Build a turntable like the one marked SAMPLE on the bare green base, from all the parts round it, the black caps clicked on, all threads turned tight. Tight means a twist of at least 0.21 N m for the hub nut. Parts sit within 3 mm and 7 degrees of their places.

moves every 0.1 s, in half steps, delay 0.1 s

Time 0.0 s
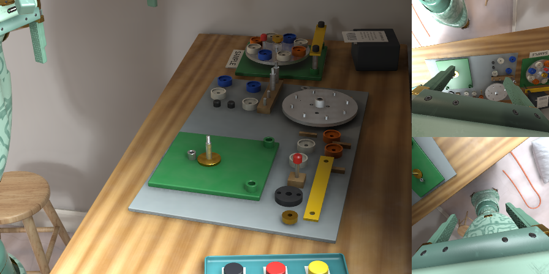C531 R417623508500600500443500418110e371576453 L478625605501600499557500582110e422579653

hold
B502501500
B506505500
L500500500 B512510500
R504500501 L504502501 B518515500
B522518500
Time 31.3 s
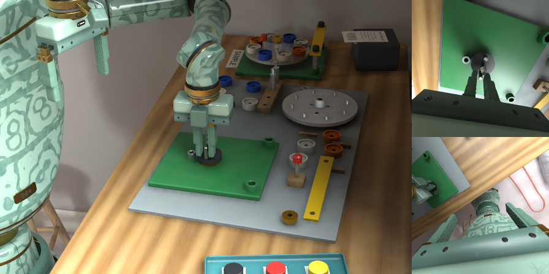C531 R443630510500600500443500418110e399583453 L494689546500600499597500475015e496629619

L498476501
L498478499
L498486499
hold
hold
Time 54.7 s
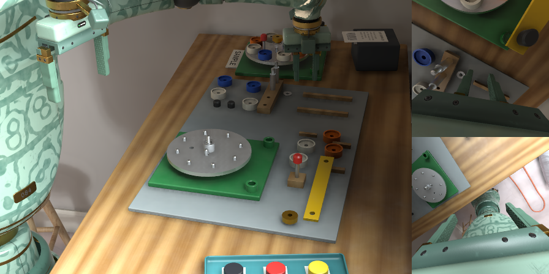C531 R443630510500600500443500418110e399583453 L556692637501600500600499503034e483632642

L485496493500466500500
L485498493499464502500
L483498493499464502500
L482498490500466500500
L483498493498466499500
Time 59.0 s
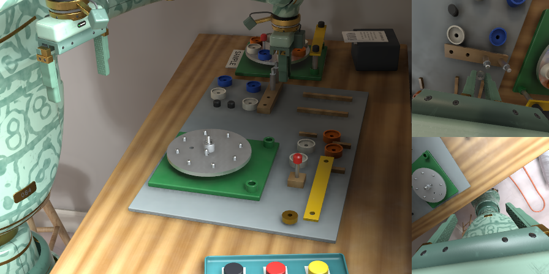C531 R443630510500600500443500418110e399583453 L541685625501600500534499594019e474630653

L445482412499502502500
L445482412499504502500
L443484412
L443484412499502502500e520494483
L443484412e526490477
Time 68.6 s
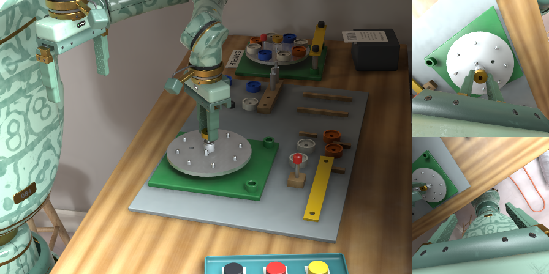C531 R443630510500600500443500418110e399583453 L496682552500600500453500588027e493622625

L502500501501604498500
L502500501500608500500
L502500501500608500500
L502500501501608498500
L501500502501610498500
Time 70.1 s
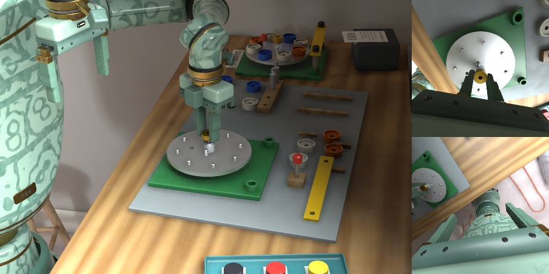C531 R443630510500600500443500418110e399583453 L496682552499600500561500421027e494635624

L506500502501608498500
L506500502501608498500
L506500502501608498500
L506500502499608498500
L506500500499610498500
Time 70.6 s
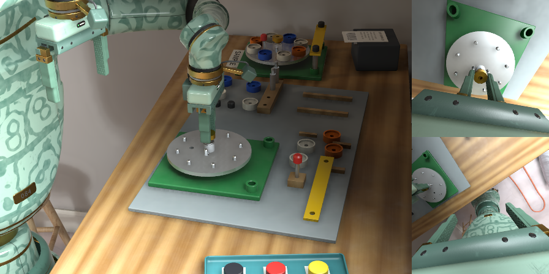C531 R443630510500600500443500418110e399583453 L495682552499600500464500407027e493640623

L506500500501610498500
L506500500501608498500
L504500499501608498500
L504500499501608498500
L504500499501610498500e493534489
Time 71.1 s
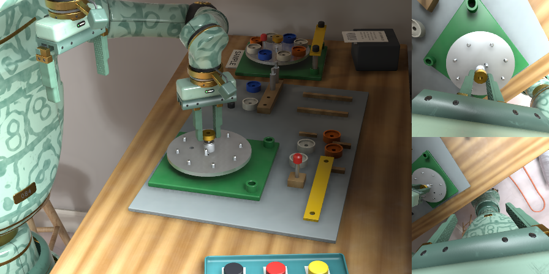C531 R443630510500600500443500418110e399583453 L496682552500600500402500482027e493646622

L504500499501608498500
L504500499500608500500
L504500499500600500500
L504500499501566498500
hold
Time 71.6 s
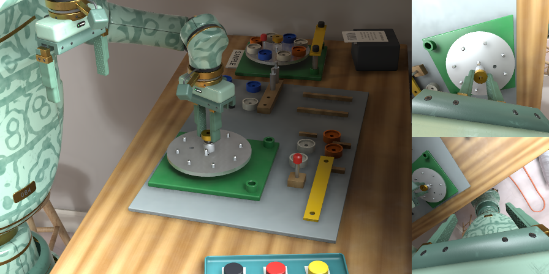C531 R443630510500600500443500418110e399583453 L496682552500600500432500573027e491654619

hold
hold
L500500500500500500500
hold
hold
hold
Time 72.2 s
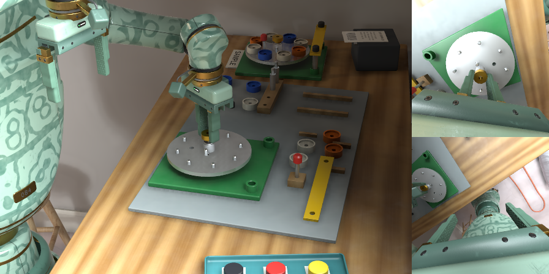C531 R443630510500600500443500418110e399583453 L496682552500600500440500580027e491654619

L500498500
hold
hold
hold
L500500500500500500514
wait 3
L498498499500490500500
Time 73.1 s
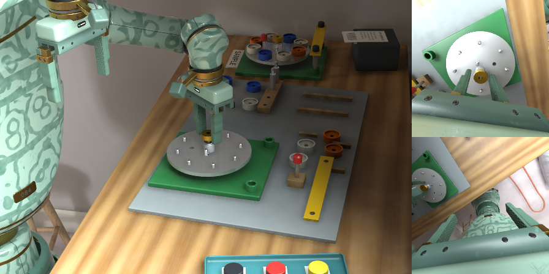C531 R443630510500600500443500418110e399583453 L496683552499600500440500580041e491654619

L500498500499448498500
L502500501499408498500
L502500501498394499500
L500498500498390501500
L500498500499388502500e504476507
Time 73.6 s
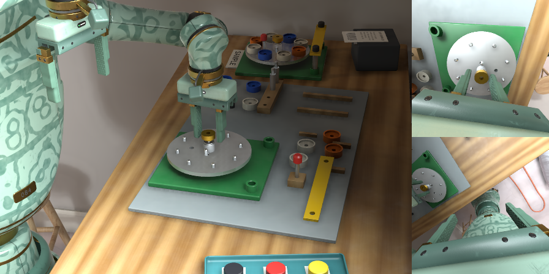C531 R443630510500600500443500418110e399583453 L496683552501600500406501535041e492650621

L499498502500388500500
L498498501500390500500
L498498499498390499500
L500498500498390499500
L498500501500390500500
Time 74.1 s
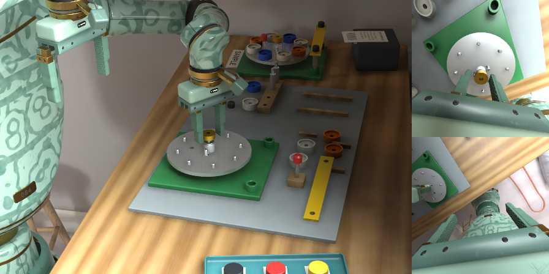C531 R443630510500600500443500418110e399583453 L496683552500600500423500436041e493642623

L498500499500390500500
L498498499500390500500
L498498501500390500500
L499498502498390499500
L500500500498390499500
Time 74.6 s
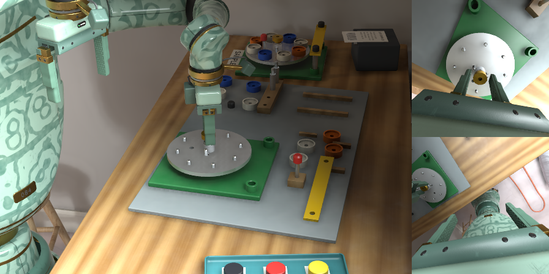C531 R443630510500600500443500418110e399583453 L496683552500600500517500402041e493636624

L498500499500390500500
L498498499500390500500
L498498499500390500500
L499498502500390500500
L500498500498390499500
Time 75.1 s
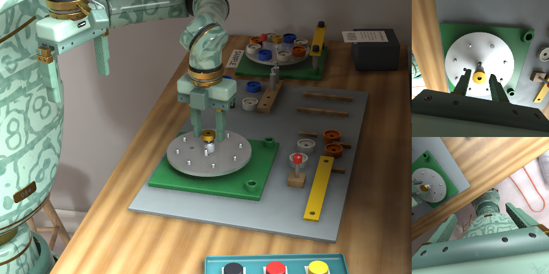C531 R443630510500600500443500418110e399583453 L496683552501600500594500466041e494631624

L500500500498390499500
L498500499499390502500
L498498499499388502500
L498498499500390500500
L499498502500390500500
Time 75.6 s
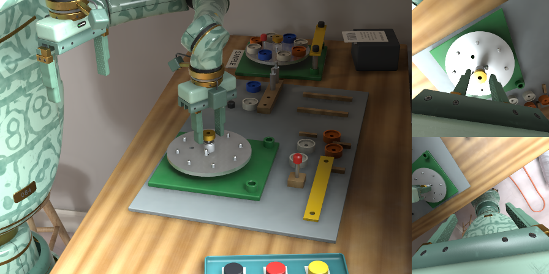C531 R443630510500600500443500418110e399583453 L496683552500600500576500565041e493627624

L499498502500388500500
L499500502500390500500
L498500499500390500500
L498498499500390500500
L498498499500398500500
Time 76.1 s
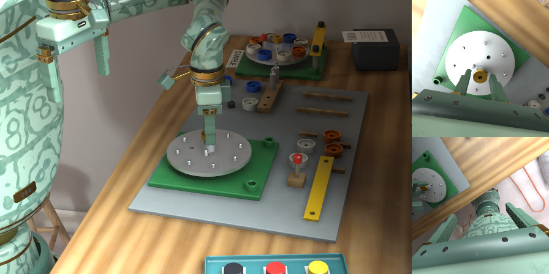C531 R443630510500600500443500418110e399583453 L496683552500600500484500599041e493622624

L498500499500440500500
hold
L499498502
L499498502
L500498500501500498479
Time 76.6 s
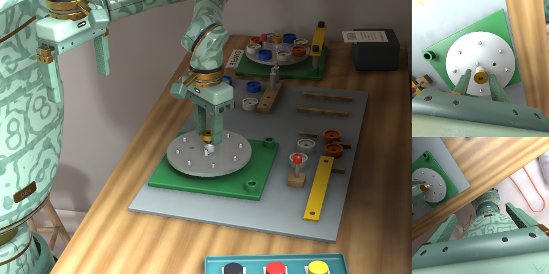C531 R443630510500600500443500418110e399583453 L496683552500600500440500580041e493620624

hold
hold
L500500500498500499500
L500500500498510499500
L500500500500552500500
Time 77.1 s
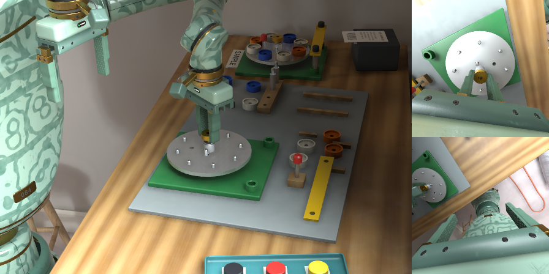C531 R443630510500600500443500418110e399583453 L496682552500600500440500580027e493620624

L500500500500592500490
L500500500500606500500
L500500500500610500500
L500500500500610500500
L500500500500610500500
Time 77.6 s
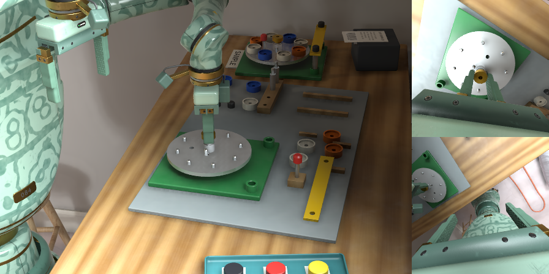C531 R443630510500600500443500418110e399583453 L496683552500600500514500599027e493624624

L499500502500610500500
L499500502500610500500
L501500502502610501500
L501500502500612500500
L501500502500612500500
